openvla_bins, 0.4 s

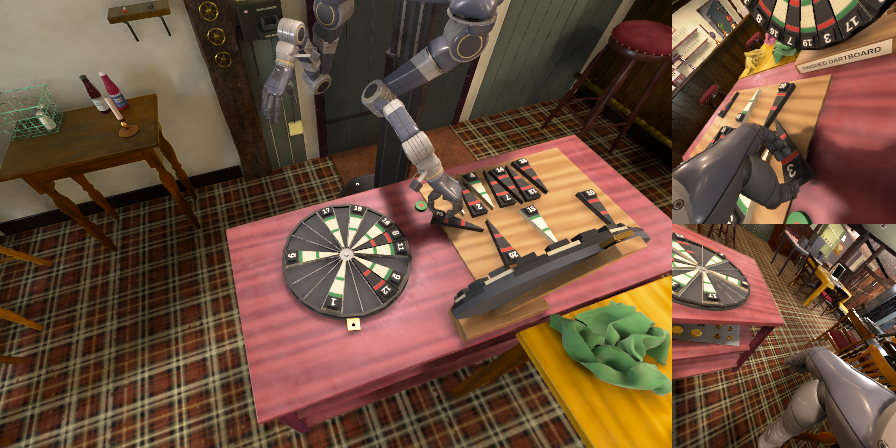R -175 -388 1140, 3 58 82, -50 72 -49, 96, tips 15 -12 123, 21 106 124, 4 106 125, -13 107 122, -28 104 102. L 326 -42 1039, 3 58 82, -92 -30 24, 36, tips 15 -21 125, 23 -72 126, 6 -72 125, -10 -40 66, -21 -39 59. Base. Camera 887, -3 -58 -82

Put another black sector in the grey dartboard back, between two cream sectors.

128 128 128 128 128 128 255 128 128 128 128 128 128 128 128 128 128 128 128 128 128 128 128 133 135 128 128 128 96 128 128 128 128 128 128 128 128 128 128 128 128 128 128 128 128 128 128
